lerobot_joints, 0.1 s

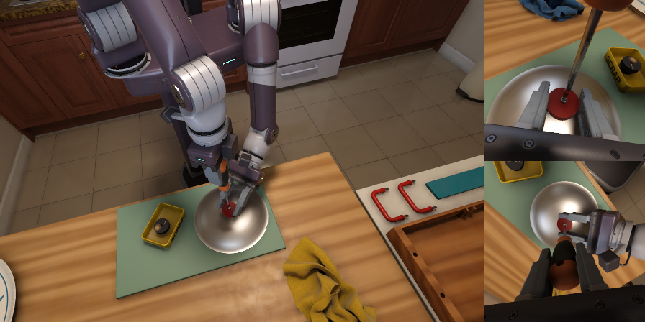R joints -11 22 26 89 1 43 -34, 466 -112 241, 0 1 -100, -70 72 1, 32. L joints -23 39 76 49 137 47 12, 469 -108 69, 44 -74 -51, -86 -51 0, 40. Torso joints 768. Base. Camera 768 -190 693, -54 24 -81, 47 88 -5
{"right_j1.pos": -10.6, "right_j2.pos": 22.2, "right_j3.pos": 25.7, "right_j4.pos": 89.1, "right_j5.pos": 0.6, "right_j6.pos": 42.8, "right_j7.pos": -34.2, "right_grip.pos": 34, "left_j1.pos": -23.1, "left_j2.pos": 39.2, "left_j3.pos": 76.3, "left_j4.pos": 48.6, "left_j5.pos": 136.6, "left_j6.pos": 47.1, "left_j7.pos": 12.4, "left_grip.pos": 43, "t1.pos": 768.5, "forward.pos": 0.0, "left.pos": 0.0, "turn_left.pos": 0.0}

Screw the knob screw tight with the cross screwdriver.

{"right_j1.pos": -10.6, "right_j2.pos": 22.2, "right_j3.pos": 25.7, "right_j4.pos": 88.9, "right_j5.pos": 0.2, "right_j6.pos": 42.7, "right_j7.pos": -62.8, "right_grip.pos": 0, "left_j1.pos": -23.2, "left_j2.pos": 39.5, "left_j3.pos": 76.3, "left_j4.pos": 48.4, "left_j5.pos": 136.8, "left_j6.pos": 46.8, "left_j7.pos": 12.2, "left_grip.pos": 32, "t1.pos": 768.4, "forward.pos": 0.0, "left.pos": -0.1, "turn_left.pos": 0.0}
